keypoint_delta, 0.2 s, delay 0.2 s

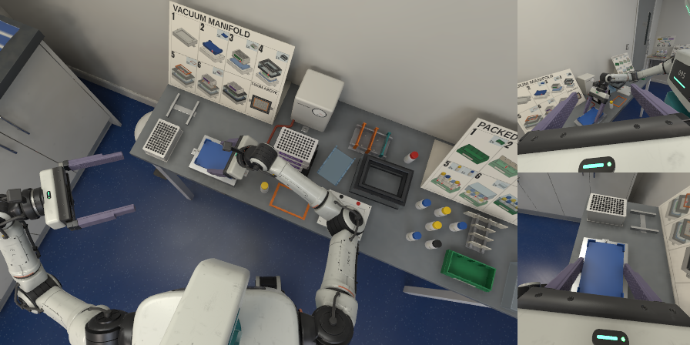R -133 1087 361, -58 78 25, 39 0 92, 96. L -316 777 198, 93 20 31, 33 -9 -94, 128. Base. Camera 1136, 0 96 27, 100 0 0

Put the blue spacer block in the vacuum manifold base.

R500501501495499485506501511 L500500500 B500500500
